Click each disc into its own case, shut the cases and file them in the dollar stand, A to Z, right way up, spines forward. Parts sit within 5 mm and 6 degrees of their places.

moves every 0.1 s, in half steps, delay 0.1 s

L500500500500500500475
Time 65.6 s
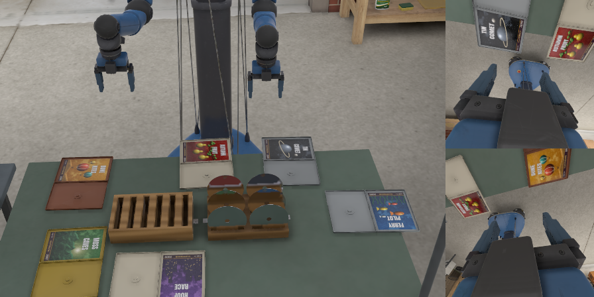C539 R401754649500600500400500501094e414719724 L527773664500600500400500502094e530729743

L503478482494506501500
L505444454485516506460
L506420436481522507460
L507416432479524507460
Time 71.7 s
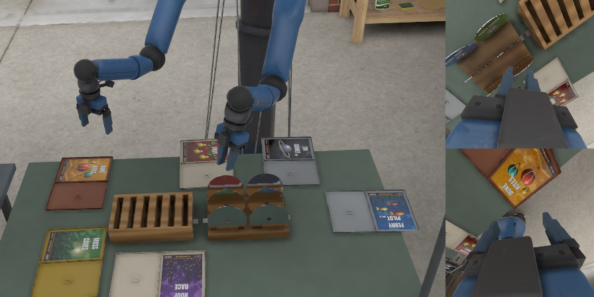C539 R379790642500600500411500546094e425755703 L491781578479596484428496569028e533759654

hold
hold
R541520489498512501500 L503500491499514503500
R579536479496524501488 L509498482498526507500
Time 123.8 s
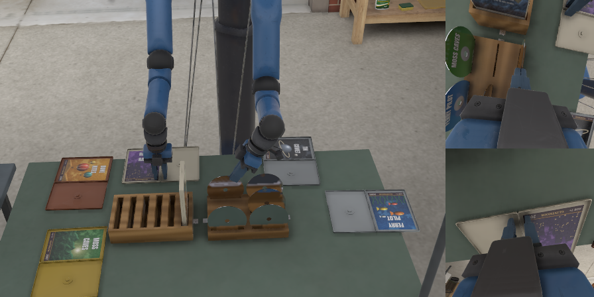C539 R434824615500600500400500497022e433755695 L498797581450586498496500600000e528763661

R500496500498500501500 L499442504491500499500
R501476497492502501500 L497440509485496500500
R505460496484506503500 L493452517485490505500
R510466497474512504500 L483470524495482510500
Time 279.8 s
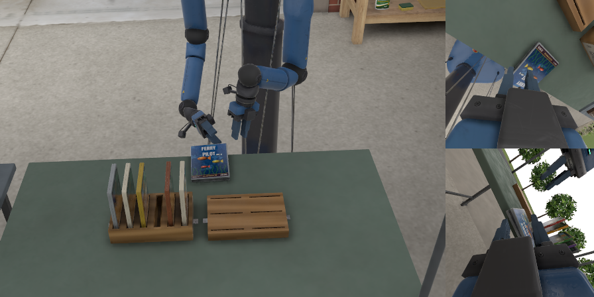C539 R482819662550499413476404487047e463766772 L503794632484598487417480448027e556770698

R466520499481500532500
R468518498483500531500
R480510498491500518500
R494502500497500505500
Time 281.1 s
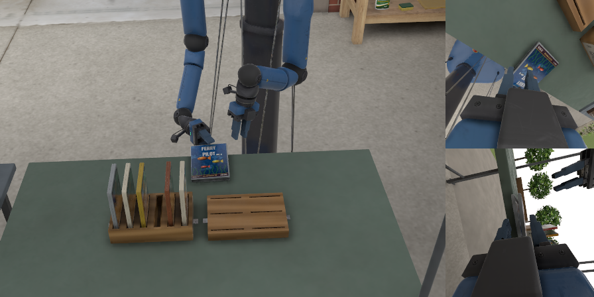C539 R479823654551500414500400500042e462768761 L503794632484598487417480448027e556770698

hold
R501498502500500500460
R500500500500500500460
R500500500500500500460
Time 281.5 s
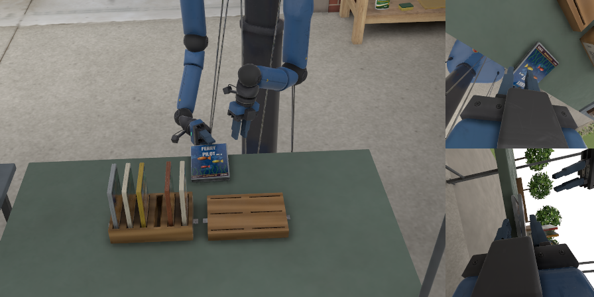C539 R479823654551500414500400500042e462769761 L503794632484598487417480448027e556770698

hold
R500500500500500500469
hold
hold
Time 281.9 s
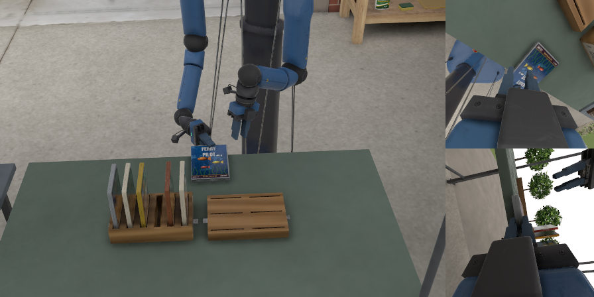C539 R479824654551500414500400500013e462769761 L503794632484598487417480448027e556770698

hold
R507466496
R520434489497500499500
R548432478498500501500
R565448468500500500500
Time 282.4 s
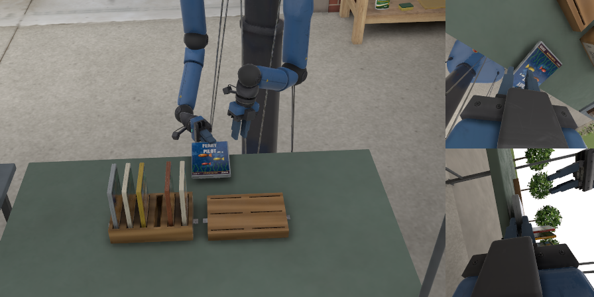C539 R481817652551500414500400500013e462768765 L503794632484598487417480448027e556770698

R545470477
R514490491
hold
R501500502
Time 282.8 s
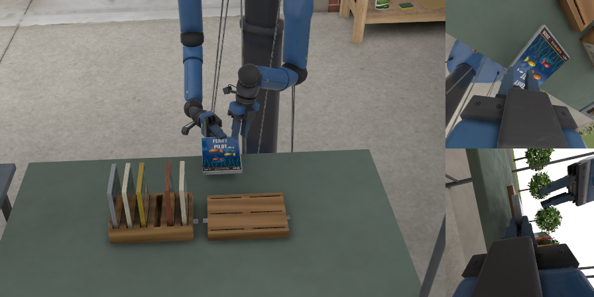C539 R490810648551500414500400500013e458768767 L503794632484598487417480448027e556770698

hold
hold
hold
B504507500
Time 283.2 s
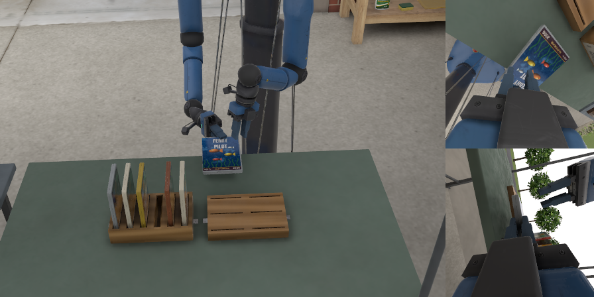C539 R490810648551500414500400500013e458767767 L503794632484598487417480448027e556770698

B510518500
B513524500
B510519501
hold
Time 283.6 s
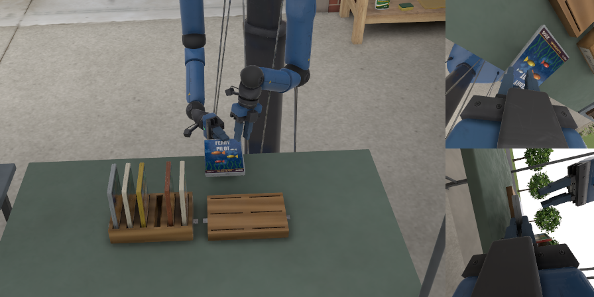C539 R493810643551500414500400500013e462767761 L506794627485598486417480448027e560770693

hold
hold
hold
hold
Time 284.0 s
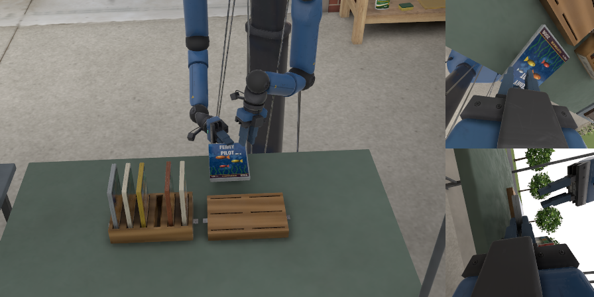C539 R495810640551500414500400500013e463768759 L509794624484598487417480448027e561770691

hold
hold
hold
hold
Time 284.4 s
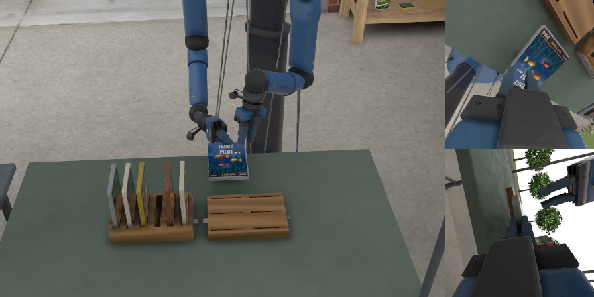C539 R495810640551501414500400500013e463768759 L509794624484598487417480448027e561770691

hold
R484488495508512491500
R472478486516524484500
R468474485518528484500
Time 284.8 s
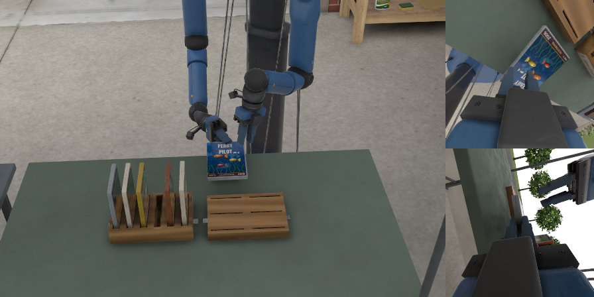C539 R494809640548501412497400497013e463767760 L508794625485598487417480448027e561770691

R466472486517528482500
R466468486517528482500
R465466484519528481500
R465464484518528479500
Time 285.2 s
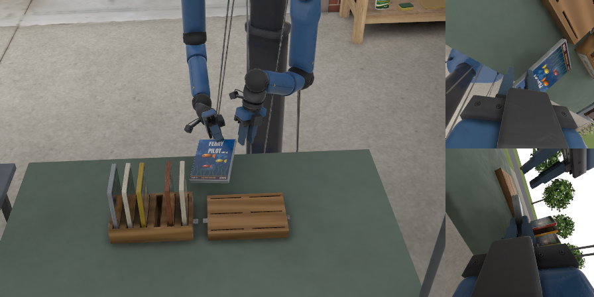C539 R487803637529509405482403485013e460766765 L509794625484598487417480448027e561770691

R469462483517526480500
R470458480517526480500
R470458478517528480500
R468458479517528480500
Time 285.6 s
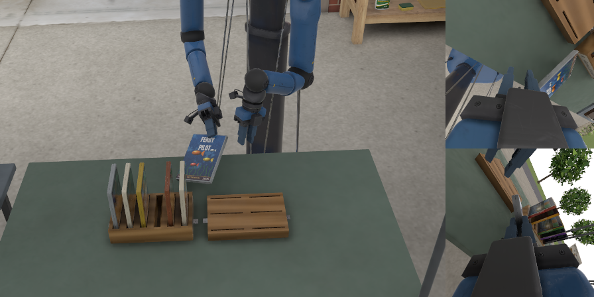C539 R480795633512520403464410477013e458765767 L508794625484598487417480448027e561770691

R468458481517526480500
R470460480518526479500
R469462476518526479500
R466464473518524477500
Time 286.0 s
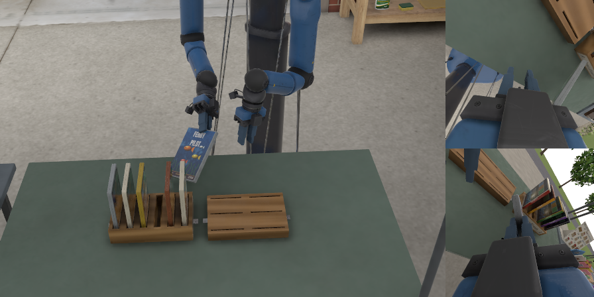C539 R473786629496533406445421474013e459767762 L508794625484598487417480448027e561770691

R463464472518522477500
R461464471520522477500
R459466471520522477500
R454466469520522477500
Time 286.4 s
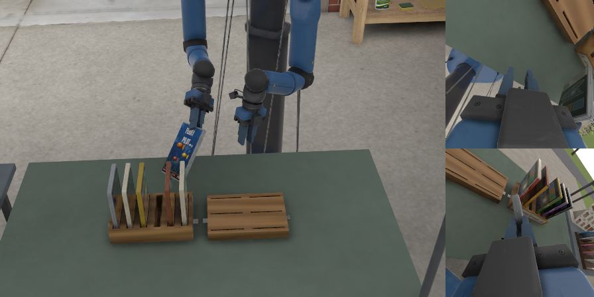C539 R465778622488548413427436475013e462769750 L508794625484598487417480448027e561770691

R451466467522520476500
R451466467522518476500
R451470466521518474500
R448470464521520474500
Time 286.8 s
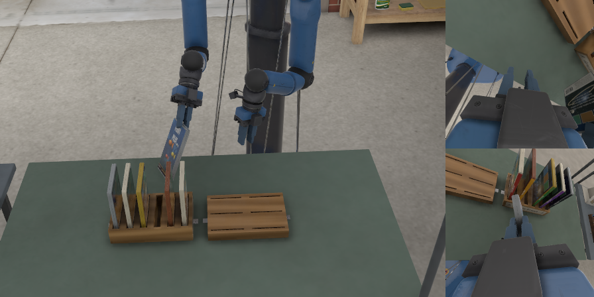C539 R455771615486564425413455478013e464770731 L508794625484598487417480448027e561770691

R448470464521520474500
R453470465521518474500
R455470464521516474500
R460470461521516474500
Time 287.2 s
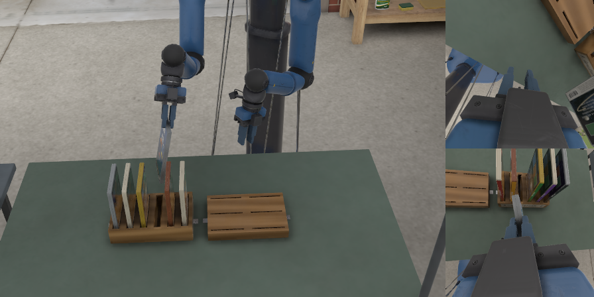C539 R444765607491578438404477486013e459765709 L508794625484598487417480448027e561770691

R466472454519516475500
R478480438515512480500
R491488421510508486500
R501494405
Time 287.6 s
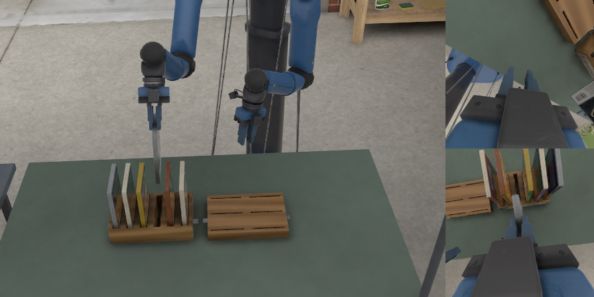C539 R437759597500587451400497495013e452754689 L508794625484598487417480448027e561770691

R506496395500502500500
R506498389
R504498391498500501500
R504498408
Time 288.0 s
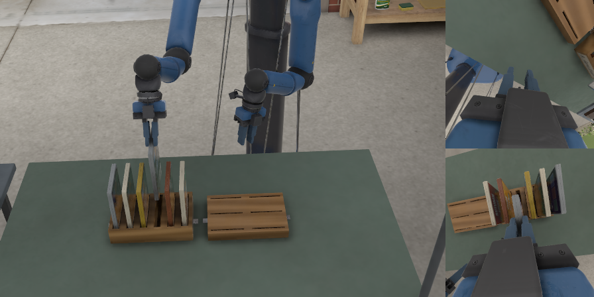C539 R437759574501589454400500497013e450740673 L508794625484598487417480448027e561770691

R505498431
R503500463
R503500489
hold
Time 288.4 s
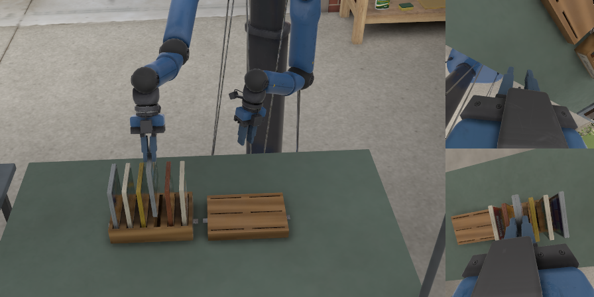C539 R437759559502588453400500497013e450727663 L508794624484598487417480448027e561770691

hold
hold
hold
R502500499
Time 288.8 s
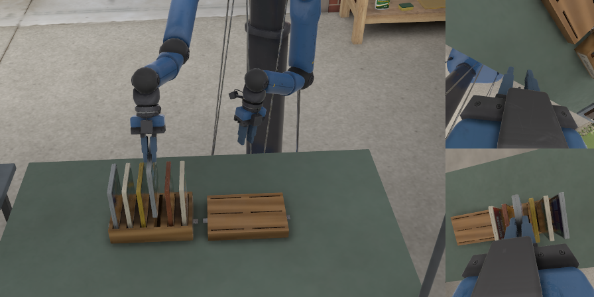C539 R437759559501588453400500497013e450727663 L508794625484598487417480448027e561770691

R503498497
hold
hold
R501500502
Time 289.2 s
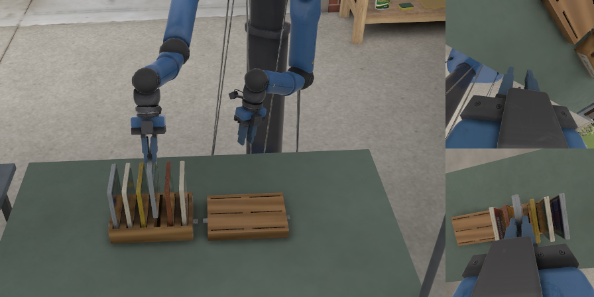C539 R438759558501588453400500497013e450727662 L508794625484598487417480448027e561770691

hold
R500514500
R502538499
R503554501500498500500
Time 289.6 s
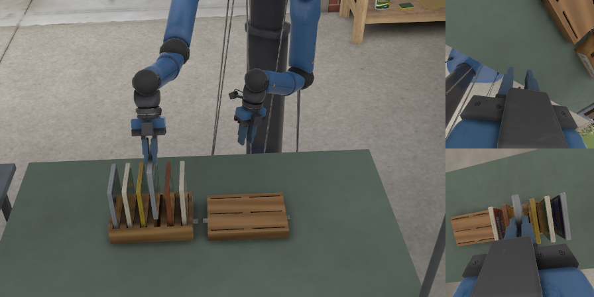C539 R438761558501588453400500497013e450727663 L508794625484598487417480448027e561770691

R503556501
R500556500
R500556500
R501540502
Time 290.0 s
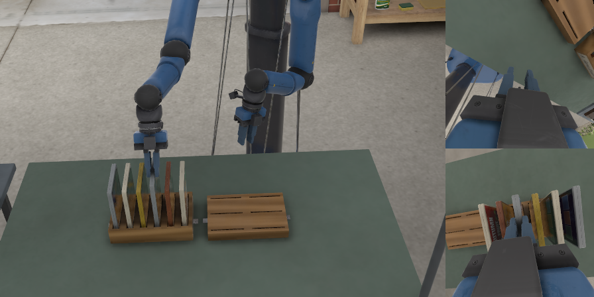C539 R438774558502588453400500496013e451730664 L508794625484598487417480448027e561770691

R501518502
hold
hold
R500502500500500500514
hold
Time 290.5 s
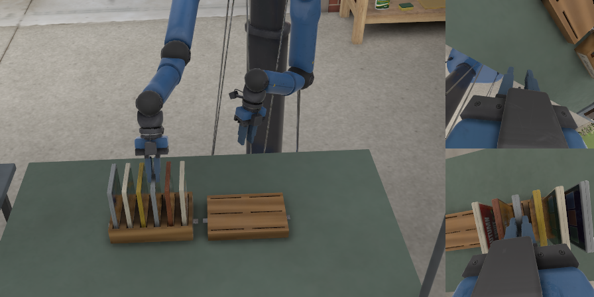C539 R438778558502588453400500496013e451731665 L509794625484598487417480448027e561770691

hold
hold
hold
hold
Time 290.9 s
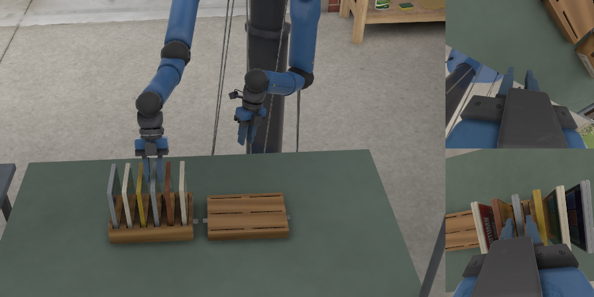C539 R438778558502588453400500496027e451731665 L508794625484598487417480448027e561770691

R499482509
R499458521
R498444539500500500513
R497442556
